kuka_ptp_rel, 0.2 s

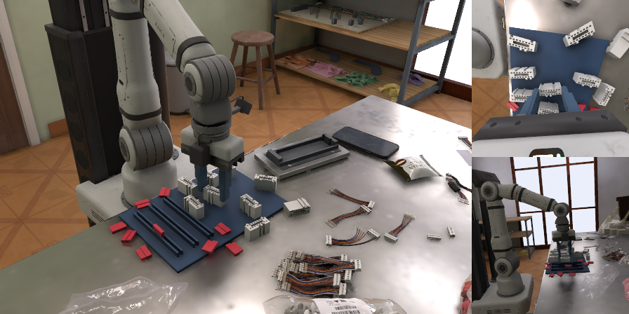R joints 13 -8 123 1 66 69, 383 -74 787, 0 1 -100, 99 13 0, 43. Torso joints 158. Camera 871 -530 1271, -58 62 -52, 72 69 1

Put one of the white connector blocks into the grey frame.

PTP_REL {A1 -0.01, A2 -0.04, A3 -0.16, A4 -0.01, A5 0.20, A6 0.02}
GRIP(33.6)
